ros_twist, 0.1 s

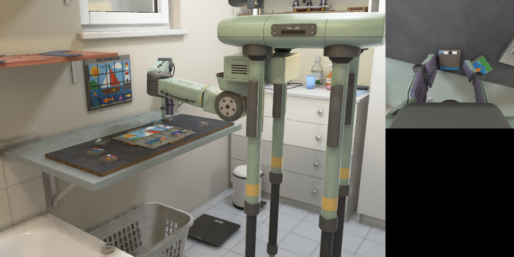R 747 -372 54, 0 0 -100, -11 99 0, 59. Base. Camera -276 1239 490, 46 -85 -26, -88 -47 -2

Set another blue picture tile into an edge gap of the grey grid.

twist: {linear: {x: 0.000, y: -0.001, z: -0.028}, angular: {x: 0.00, y: 0.00, z: 0.00}}
gripper: {position: 0.059}
cmd_vel: {linear: {x: 0.000, y: 0.000}, angular: {z: 0.00}}
